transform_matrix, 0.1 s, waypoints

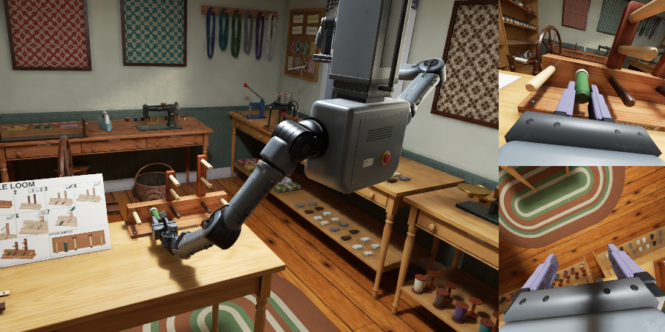R 383 -508 430, 14 5 -99, 91 -41 10, 94. L 624 393 70, 98 -21 -1, -21 -98 1, 27. Base. Camera -722 1050 836, 72 -61 -33, -63 -78 6
right matrix: 0.401 0.905 0.139 0.383 0.910 -0.411 0.055 -0.508 0.107 0.104 -0.989 0.430; gripper: 0.094
left matrix: 0.007 -0.207 0.978 0.624 0.006 -0.978 -0.207 0.393 1.000 0.008 -0.006 0.070; gripper: 0.027
base: 0.000 0.000 0.000

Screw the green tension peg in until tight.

left matrix: 0.009 -0.206 0.978 0.624 0.006 -0.978 -0.206 0.393 1.000 0.008 -0.008 0.070; gripper: 0.022
base: 0.000 0.000 -0.001
